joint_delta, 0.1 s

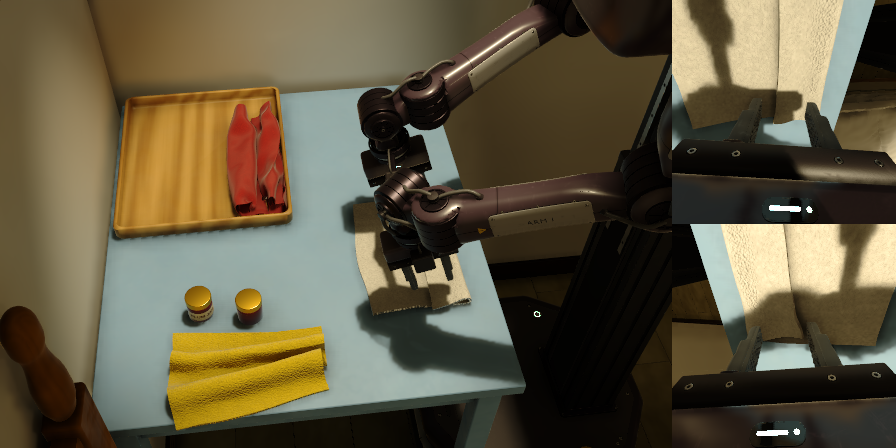R joints -9 -3 -20 81 21 -90 -91, 305 -104 45, -29 0 -96, 96 0 -29, 50. L joints -5 -2 -14 77 -41 -88 -35, 301 80 46, -29 0 -96, -96 1 29, 49. Torso joints 944. Base. Camera 547 810 1039, -8 -65 -75, -99 12 0

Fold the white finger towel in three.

R490510489528503530507496 L499529465531513532518499 B500500500
